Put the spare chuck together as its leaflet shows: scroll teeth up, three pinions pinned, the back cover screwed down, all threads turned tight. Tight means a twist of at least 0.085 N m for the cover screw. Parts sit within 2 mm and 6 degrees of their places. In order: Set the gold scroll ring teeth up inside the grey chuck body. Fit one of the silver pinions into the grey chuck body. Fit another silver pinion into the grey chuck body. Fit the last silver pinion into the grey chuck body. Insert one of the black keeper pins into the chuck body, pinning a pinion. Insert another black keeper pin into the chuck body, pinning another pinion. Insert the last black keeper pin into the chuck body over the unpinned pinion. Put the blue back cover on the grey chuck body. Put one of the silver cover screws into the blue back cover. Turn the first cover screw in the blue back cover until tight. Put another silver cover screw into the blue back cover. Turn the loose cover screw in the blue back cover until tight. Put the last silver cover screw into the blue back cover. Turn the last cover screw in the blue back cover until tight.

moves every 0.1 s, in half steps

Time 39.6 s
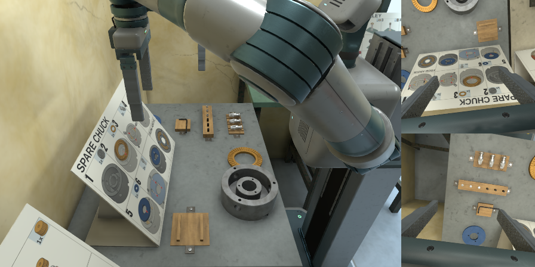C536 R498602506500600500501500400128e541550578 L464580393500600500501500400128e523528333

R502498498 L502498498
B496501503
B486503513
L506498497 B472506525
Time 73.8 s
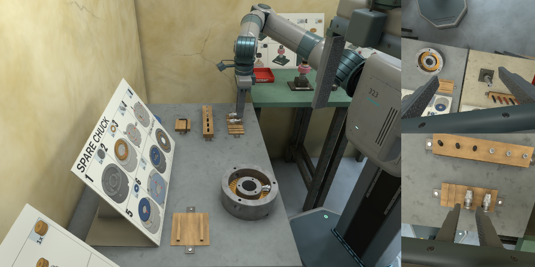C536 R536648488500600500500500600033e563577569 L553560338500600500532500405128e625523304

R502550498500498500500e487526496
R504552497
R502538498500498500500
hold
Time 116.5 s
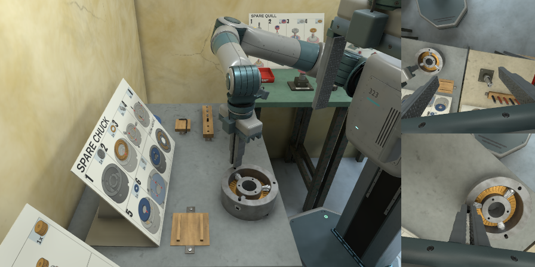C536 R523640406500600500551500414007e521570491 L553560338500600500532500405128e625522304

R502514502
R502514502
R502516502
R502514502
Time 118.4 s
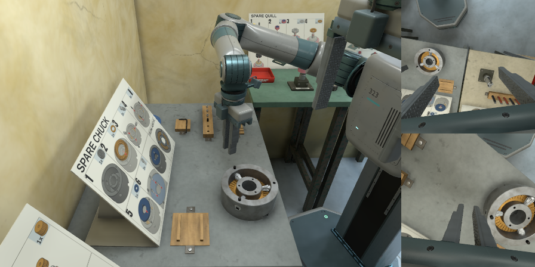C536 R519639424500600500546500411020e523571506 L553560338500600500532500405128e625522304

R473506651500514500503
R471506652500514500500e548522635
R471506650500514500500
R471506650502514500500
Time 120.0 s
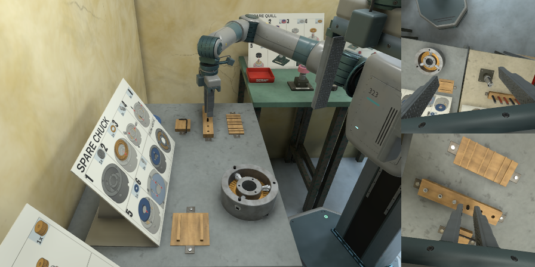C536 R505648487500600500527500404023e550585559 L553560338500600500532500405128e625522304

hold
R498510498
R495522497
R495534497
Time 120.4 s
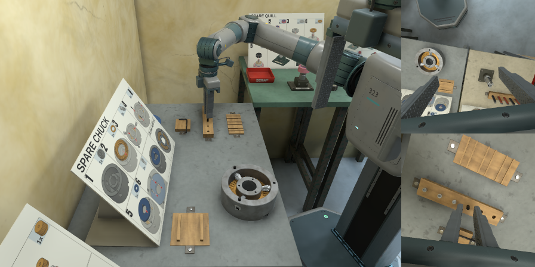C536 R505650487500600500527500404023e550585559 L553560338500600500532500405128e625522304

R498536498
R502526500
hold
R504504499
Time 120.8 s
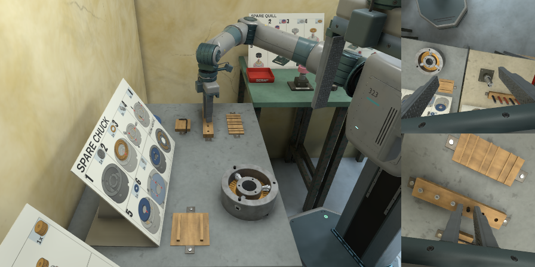C536 R504654487500600500527500404023e550587559 L553560338500600500532500405128e625522304

hold
hold
R502498498500500502477
hold
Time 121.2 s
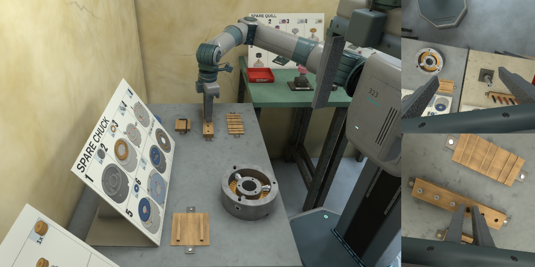C536 R504654487500600500527500404007e550587559 L553560338500600500532500405128e625522304

hold
R502498500500500500500
hold
hold
hold
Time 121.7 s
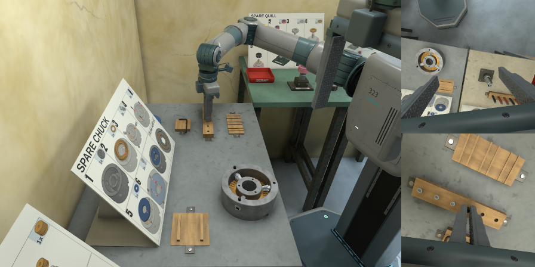C536 R504654487500600500527500404007e550587559 L553560338500600500532500405128e625522304

hold
R504498497
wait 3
R502480498
R503458495
R508426485500498500500
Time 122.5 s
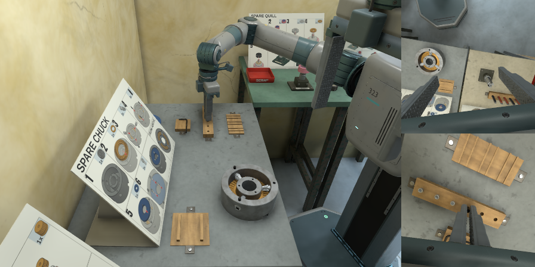C536 R504652487500600500527500404007e550587559 L553560338500600500532500405128e625522304

R516406467500494500500
R533414433500484500500e470454460
R548438398500476500500e455454442
R560464372500470500500e442458423
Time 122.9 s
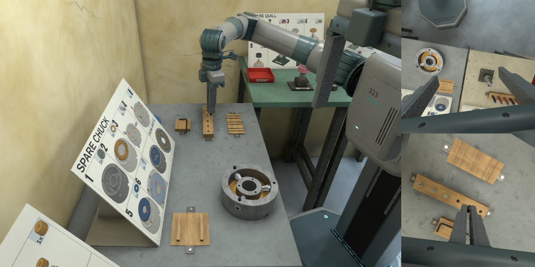C536 R508639478500600500533500406007e546580554 L553560339500600500532500405128e625522304

R565480359500468500500e434466408
R568486355500466498500e433466399
R568490355500466498500
R568490355500466498500
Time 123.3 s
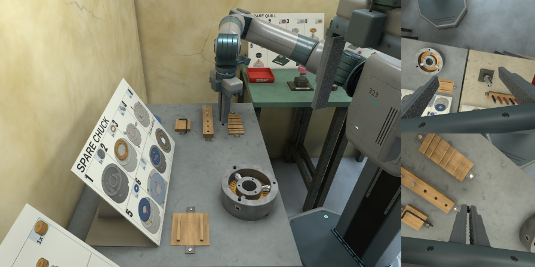C536 R519637456500600500550500413007e536574539 L553560338500600500532500405128e625522304

R570490355498466500500
R568490353498466500500e446472364
R568490355498466500500e453470357
R568490355498466500500e460472350
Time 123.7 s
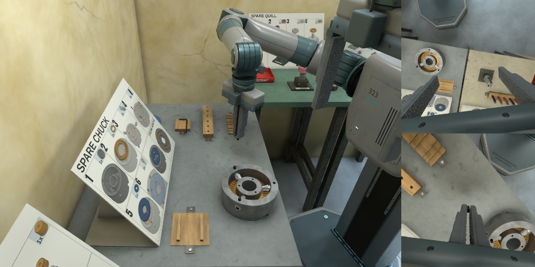C536 R529635433500600500565500424007e527570517 L553560338500600500532500405128e625522304

R568492355498466500500e468478347
R568492355498466500500e475482344
R568492355498466500500e485484342
R565490361498468500500
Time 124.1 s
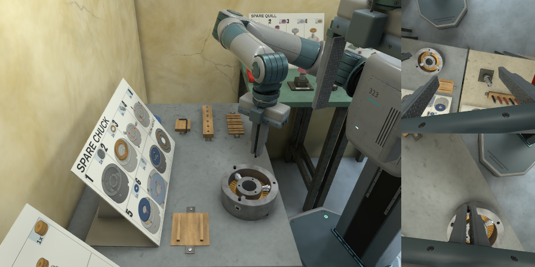C536 R540634409500600500578500438007e523565492 L553560338500600500532500405128e625522304

R561494374500470500500
R547506404500478498500
R532520439498486498500
R518520469498492500500
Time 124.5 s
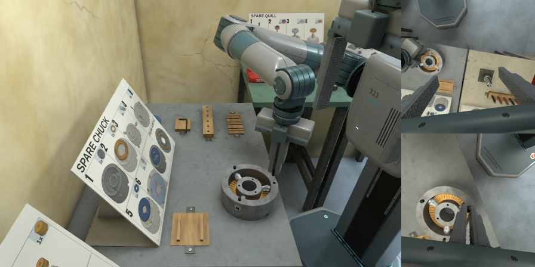C536 R548635392500600501586500449007e523565472 L553560338500600500532500405128e625522304

R509512491498496500500
hold
hold
hold
hold
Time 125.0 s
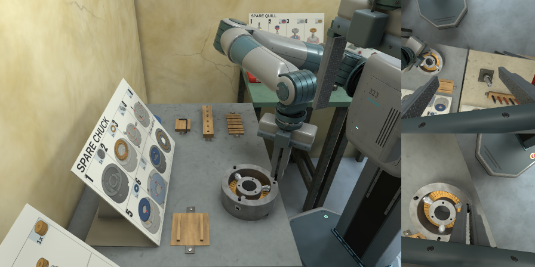C536 R549637390500600500587500451007e523567471 L553560338500600500532500405128e625522304

R500500502
R498500502
R499500504
hold
hold
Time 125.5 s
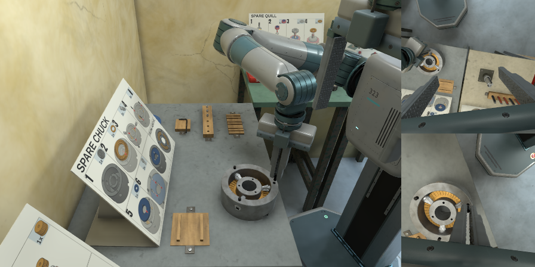C536 R549637390500600500587500451007e523567471 L553560338500600500532500405128e625522304

hold
hold
R502502502
R503506504
R503510504
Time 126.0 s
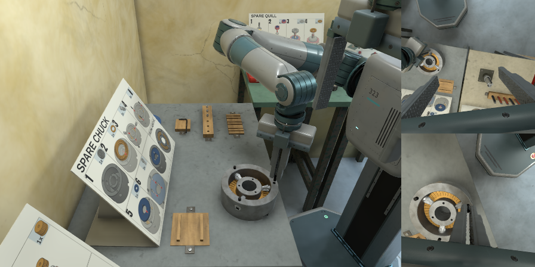C536 R549637391500600500587500451007e523567471 L553560338500600500532500405128e625522304

R501512504
R501514504
R501514504
R502516502
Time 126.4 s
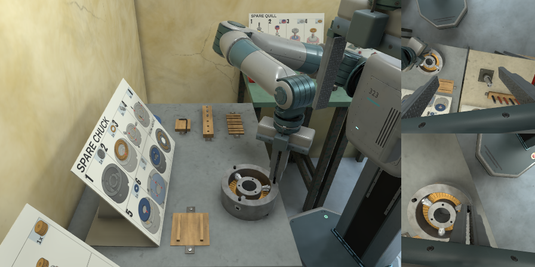C536 R549640391500600500587500451007e522568471 L553560338500600500532500405128e625522304

R502514502
R500516502e498506498
R500514502
R500514502
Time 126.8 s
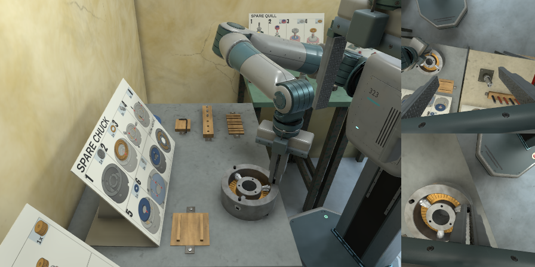C536 R549642391500600500587500451007e522569471 L553560338500600500532500405128e625522304

R502510502
R502506502
R502502502500500500513
hold
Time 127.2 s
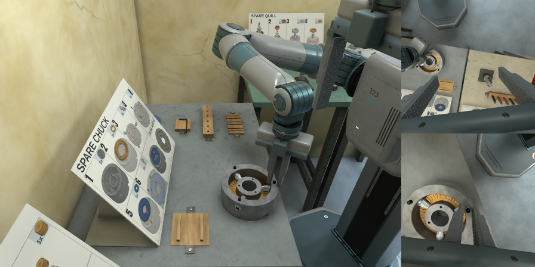C536 R549644391500600500587500451020e522570471 L553560338500600500532500405128e625522304

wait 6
R502496502
hold
hold
R501480504
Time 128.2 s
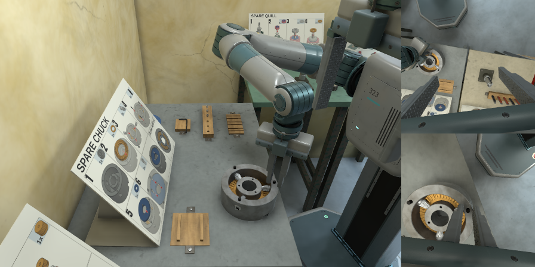C536 R549644391500600500587500451020e522570471 L553560338500600500532500405128e625522304

R497466507
R486460518498504500500
R472466532498510500497
R447478556500518500500
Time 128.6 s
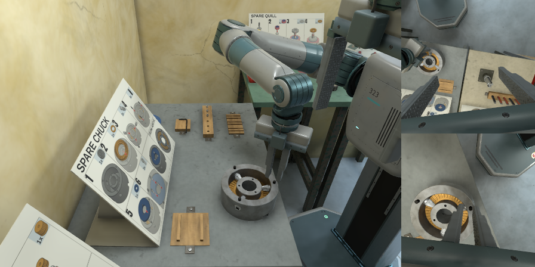C536 R547639393500600500586500449019e522568474 L553560338500600500532500405128e625522304

R427488579500524500497
R409494598500530500500e500508611
R403498611500534500500e505510620
R400500618500536500500e510514626
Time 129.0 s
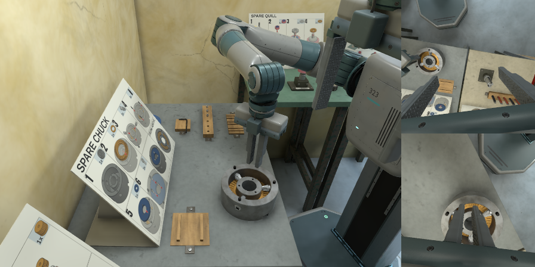C536 R534637406500600499577499437016e522569490 L553560338500600500532500405128e625522304

R400500619500538500496e515516619
R398502620502538500500
R398504620502538502500
R398506618502540502500
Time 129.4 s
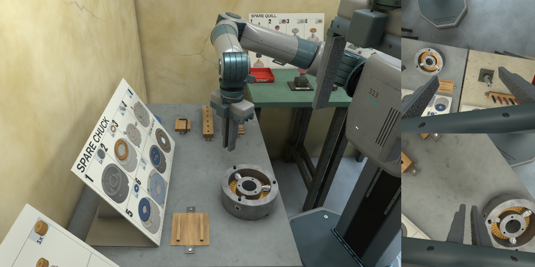C536 R517638424501600499563499422012e524571510 L553560338500600500532500405128e625522304

R400508618500540502497
R400506618500540500500e526518581
R397506616500540502500
R395506614500540502500
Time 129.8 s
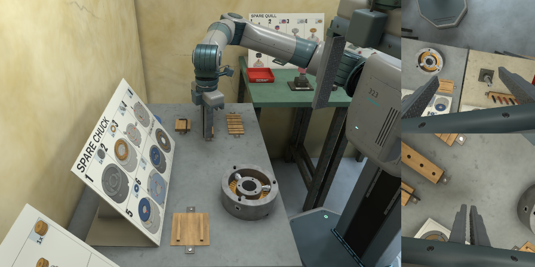C536 R500639443501600499544499410008e528575524 L553560338500600500532500405128e625522304

R395508612502542502500
R395508610502542500500
R392510608502542500503
R388510607500542502503e504514514
